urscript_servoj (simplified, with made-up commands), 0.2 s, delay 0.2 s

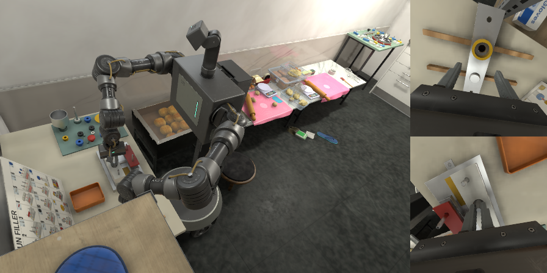R joints 101 -4 -115 86 -65 12 100, 510 3 104, 0 0 -100, 99 -17 0, 11. L joints 99 37 -122 96 -63 5 -107, 534 312 68, 0 0 -100, 97 24 0, 72. Torso joints 735. Base. Camera 684 779 1118, -48 -52 -71, -83 53 17
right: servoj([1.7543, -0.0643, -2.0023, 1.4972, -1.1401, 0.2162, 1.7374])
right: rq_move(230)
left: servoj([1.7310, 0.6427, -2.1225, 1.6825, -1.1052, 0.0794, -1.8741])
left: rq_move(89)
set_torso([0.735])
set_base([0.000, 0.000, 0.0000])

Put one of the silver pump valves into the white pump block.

right: servoj([1.7356, -0.0680, -2.0109, 1.4853, -1.1323, 0.2026, 1.7301])
right: rq_move(255)
left: servoj([1.7305, 0.6422, -2.1226, 1.6808, -1.1050, 0.0802, -1.8750])
set_base([0.000, 0.000, 0.0001])
